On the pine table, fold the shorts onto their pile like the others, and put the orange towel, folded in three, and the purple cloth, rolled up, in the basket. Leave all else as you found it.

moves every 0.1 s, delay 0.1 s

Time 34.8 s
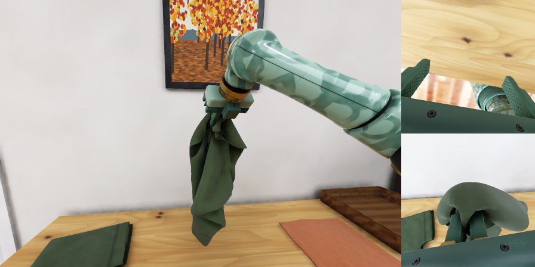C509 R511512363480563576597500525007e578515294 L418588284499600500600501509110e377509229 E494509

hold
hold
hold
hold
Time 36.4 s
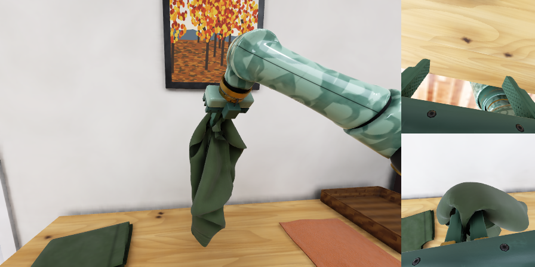C509 R511512363480563576597500525007e578515294 L418588284499600500600501509110e377509229 E494509

hold
hold
hold
hold
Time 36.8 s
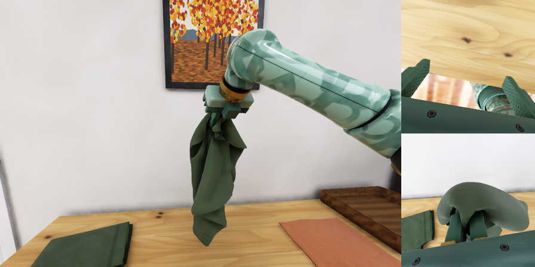C509 R511512363480563576597500525007e578515294 L418588284499600500600501509110e377509229 E494509

hold
hold
hold
hold
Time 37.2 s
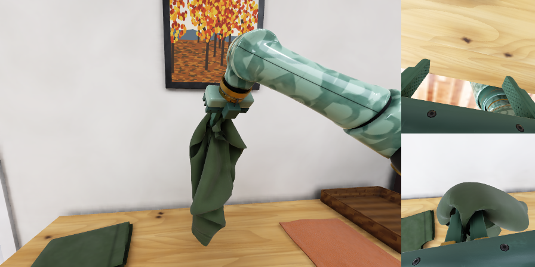C509 R511512363480563576597500525007e578515294 L418588284499600500600501509110e377509229 E494509

hold
hold
hold
hold
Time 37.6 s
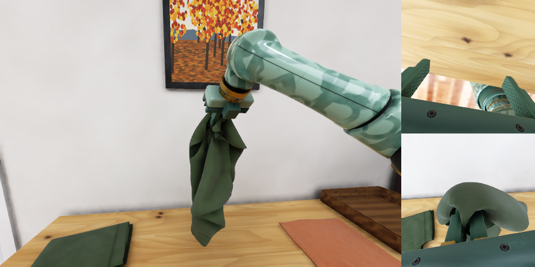C509 R511512363480563576597500525007e578515294 L418588284499600500600501509110e377509229 E494509

hold
hold
hold
hold
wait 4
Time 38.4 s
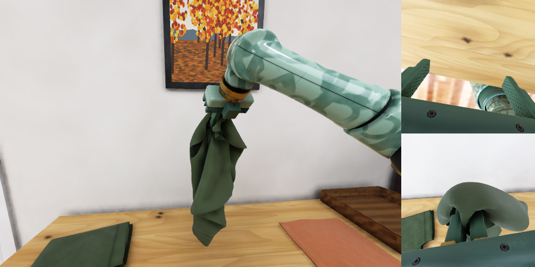C509 R511512363480563576597500525007e578515294 L418588284499600500600501509110e377509229 E494509

hold
hold
hold
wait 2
L499499500501500499500
